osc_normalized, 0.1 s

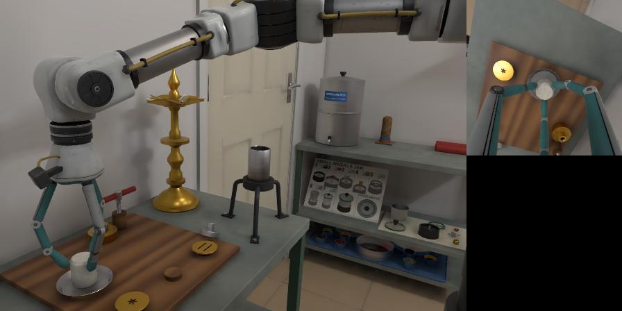R 583 206 64, 0 1 -100, 99 -11 0, 38, tips 0 -24 200, 23 13 200, -23 13 200. Camera 78 528 400, 52 -81 -27, -84 -55 2

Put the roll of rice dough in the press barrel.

[-0.001, 0.002, 0.025, 0.000, 0.000, 0.000, 0.74, 0.000, 0.008, 0.001, -0.006, 0.000, 0.001, 0.000, 0.000, 0.000]
